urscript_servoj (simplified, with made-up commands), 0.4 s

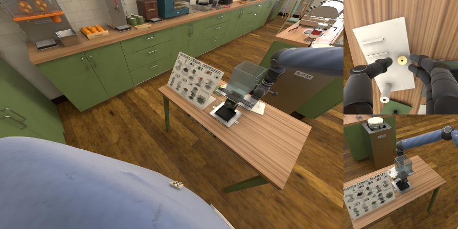R joints 101 11 -127 64 -62 24 -22, 969 -86 46, 0 0 -100, -98 21 0, 42, tips 0 -33 176, 15 32 178, -15 32 178. Torso joints 636. Base. Camera 120 41 685, 50 37 -78, 59 -81 -1
servoj([1.7638, 0.1846, -2.2169, 1.1160, -1.0856, 0.4199, -0.3819])
rq_move(185)
set_thumb([0.000, -0.033, 0.176])
set_index([0.015, 0.032, 0.178])
set_middle([-0.015, 0.032, 0.178])
set_torso([0.636])
set_base([0.000, 0.000, 0.0000])

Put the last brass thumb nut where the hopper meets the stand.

servoj([1.7212, 0.1940, -2.1667, 1.0977, -1.1166, 0.3686, -0.4096])
set_index([0.015, 0.031, 0.178])
set_torso([0.638])
set_base([0.000, 0.000, 0.0002])
